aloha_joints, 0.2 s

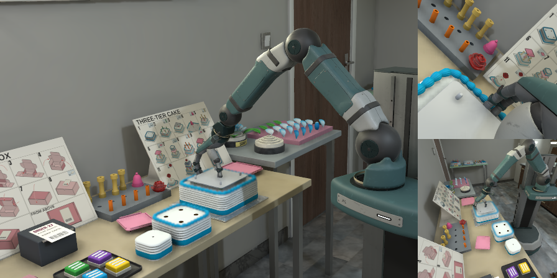R joints 73 36 100 13 -3, 244 -570 863, -5 7 -100, 32 -94 -9, 78, tips 15 0 124, 24 93 125, 6 93 125. Torso joints 570. Base. Camera 1081 849 1413, -49 -83 -25, -85 52 -5
[1.282, 0.622, 1.740, 0.219, -0.048, 0.81, 0.015, 0.000, 0.124, 0.024, 0.093, 0.125, 0.006, 0.093, 0.125, 0.570, 0.000, 0.000, 0.000]

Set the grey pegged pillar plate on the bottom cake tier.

[1.282, 0.626, 1.740, 0.215, -0.048, 0.65, 0.015, 0.008, 0.125, 0.024, 0.088, 0.126, 0.006, 0.089, 0.125, 0.570, 0.000, 0.000, 0.000]
